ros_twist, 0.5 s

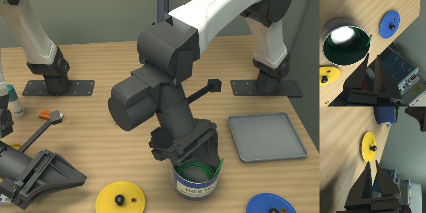R 392 -169 904, 32 86 -40, 6 41 91, 14. L 387 88 964, 41 34 -84, 58 62 53, 18. Camera 716 -9 1442, -70 0 -71, 0 100 0

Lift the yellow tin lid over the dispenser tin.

right_twist: {linear: {x: 0.019, y: 0.014, z: -0.043}, angular: {x: 0.04, y: 0.14, z: -0.02}}
right_gripper: {position: 0.014}
left_twist: {linear: {x: 0.000, y: 0.000, z: 0.000}, angular: {x: 0.00, y: 0.00, z: 0.00}}
left_gripper: {position: 0.019}
